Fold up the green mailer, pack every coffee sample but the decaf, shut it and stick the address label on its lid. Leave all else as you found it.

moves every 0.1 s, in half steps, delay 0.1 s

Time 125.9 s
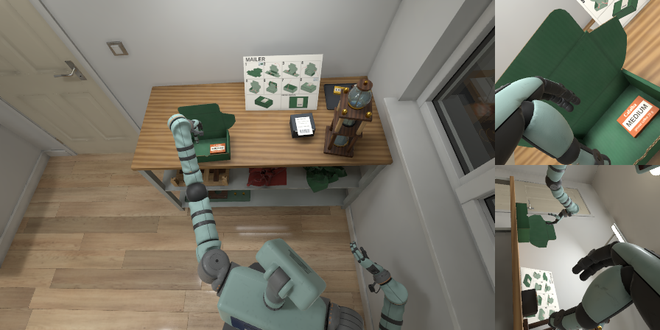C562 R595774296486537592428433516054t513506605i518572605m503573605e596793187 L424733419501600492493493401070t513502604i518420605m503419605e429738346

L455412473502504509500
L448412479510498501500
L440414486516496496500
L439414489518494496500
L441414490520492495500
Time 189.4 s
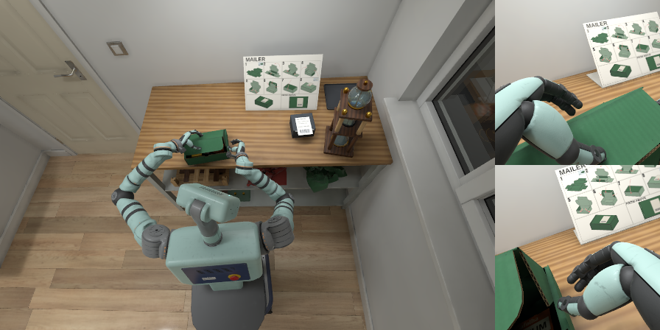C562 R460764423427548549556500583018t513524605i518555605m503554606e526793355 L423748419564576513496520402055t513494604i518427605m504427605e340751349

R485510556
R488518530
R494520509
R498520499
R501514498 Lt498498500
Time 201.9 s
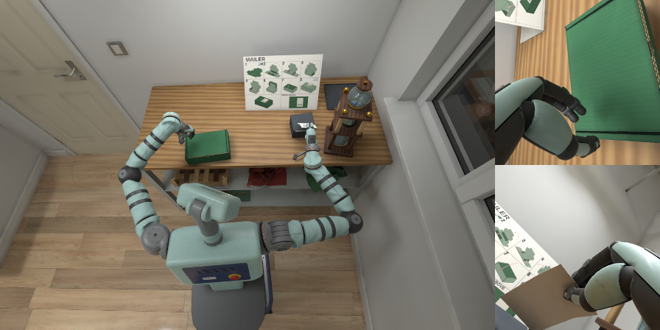C562 R556746432507547588504412547000t513536603i516544605m504544604e586753316 L404754428462592494436469430030t513481604i518440605m504439605e357726364

R433490494
R405488493e484516552
R394488492e477524562
R394486492501498498500e469534568
R394486492e460542572
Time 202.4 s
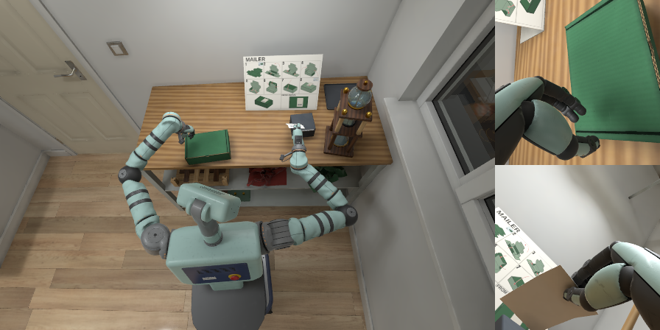C562 R538745431507547588504412547000t512536604i516544605m504544604e583757325 L404754428462592494436469429030t513481604i518440605m504439605e357726364

R396488492e448546575
R396488492500496500500e440546577
R394492492e430546576
R396492492e420542574
R396492494502498501500e413536568
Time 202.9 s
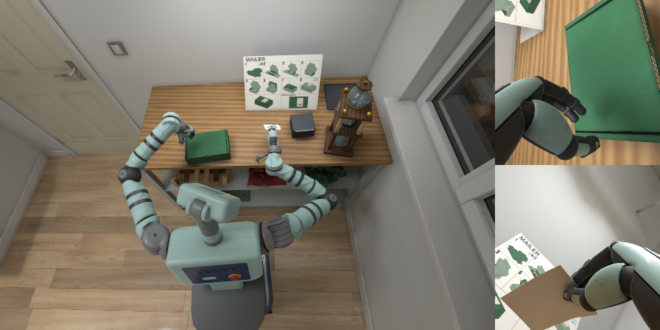C562 R509743429506547588503412547000t512536604i516544605m504544604e568769346 L404754428462592494436469430030t513481604i518440605m504439605e357727364

R396494492e409532560
R396496492500498500500e407526553
R396496492e404520547
R398498493500498500500e407516539
R398500493e408510533
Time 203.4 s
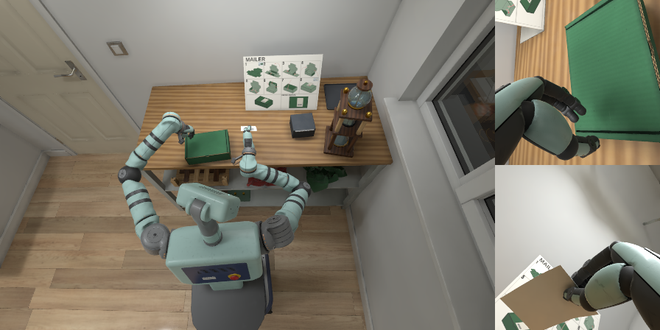C562 R480742428505547588502411546000t512536604i516544605m504544604e541778362 L404754428462592494436469430030t513481604i518440605m504439605e357726363

R398502493500498500500e408504527
R398502493502496501500e410500519
R399502491e413496516
R399502491e412490511
R398502493500498500500e414486505
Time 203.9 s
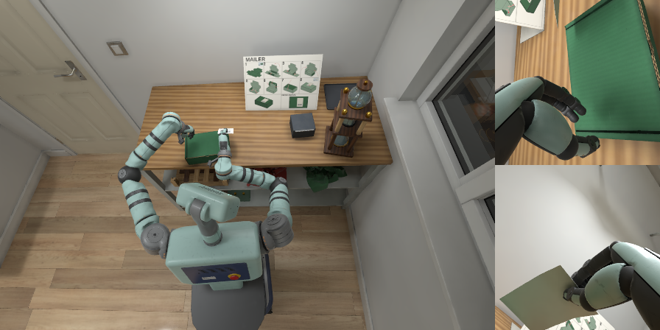C562 R452744426504546589502411546000t512536604i516544605m504544604e515779368 L403754428462592494436469430030t513481604i518440605m504439605e357726364

R398502493e415482502
R423502494
R466500497
hold
hold
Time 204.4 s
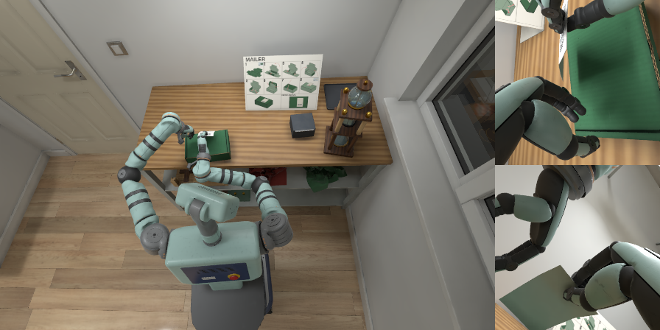C562 R429745425504546589501411546000t512536604i516544605m504544604e496776368 L403754428462592494436469430030t513481604i518440605m504439605e357726364

R505496497500498500500
hold
hold
hold
hold
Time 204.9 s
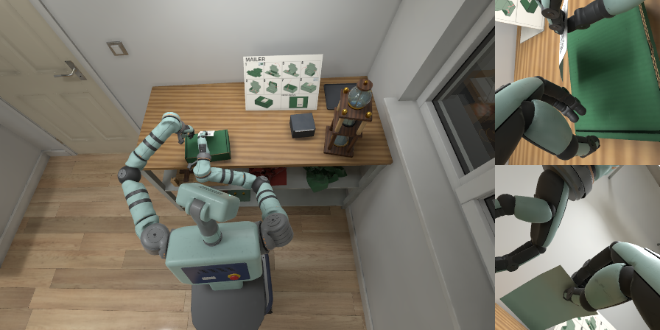C562 R429745425503546589501411546000t512536604i516544605m504544604e496776369 L403754428462592494436469430030t513481604i518440605m504439605e357726363

R506498500
hold
hold
hold
R503496497499500502500t500508497i501492497m500498499
R504496495t500507497i501494497
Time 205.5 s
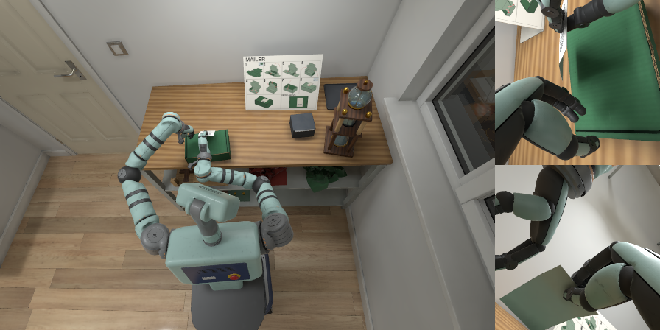C562 R430745425503546589501411546000t512536604i516544605m504544604e497776369 L403754428462592494436469430030t513481604i518440605m504439605e357726363

R504500495t500505498i501495498
R503506497i500496498m500498499
R502518501t499504498
R501528502t499504499i500497499
R502530499
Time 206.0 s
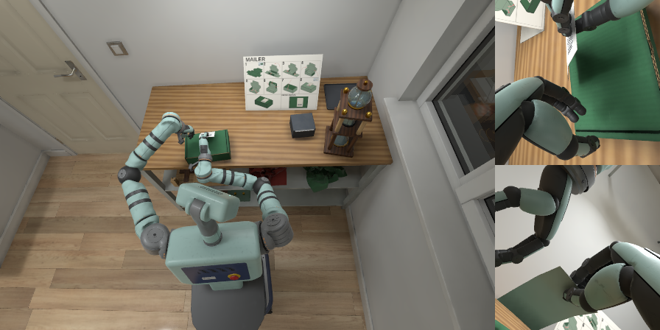C562 R430748425503546589501411546000t512535604i518544604m503545605e497778368 L403754428462592494436469430030t513481604i518440605m504439605e357726363

R503530490t500504499m500499499 L507496498
R502528484e512514493 L533498501
R503528480i499497499 L562500502502502501500
R506530479t500503499 L574502503
R505530481 L567506504500502500500
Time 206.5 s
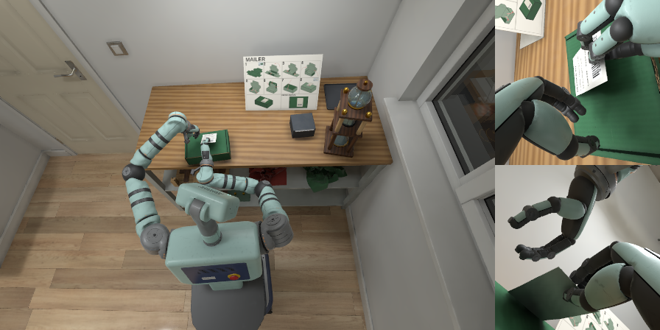C562 R431757422503546589501411546000t512535604i518544605m503545605e500782365 L412755429462592495436469430030t513481604i518440605m504439605e362726366

R502532484 L547510502
R501530488 L527518499
R500518492 L513536497
R501504496 L507550498
L502546499
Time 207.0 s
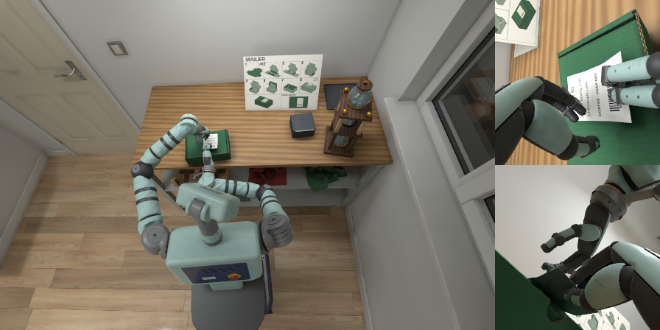C562 R431765419503546589501411546000t512535604i517544605m503545604e501787362 L421762430462592495435469430030t513481604i518440605m504439605e369729369

Ri500498499m500499500 L501532498
Rt500502500i500499500 L499516498
Rt499501499i500501500m500501500 L497512497i500494501
Rt499500499i500502500 Li500492502
Rt499500499i500503500m500503500 Li501491502
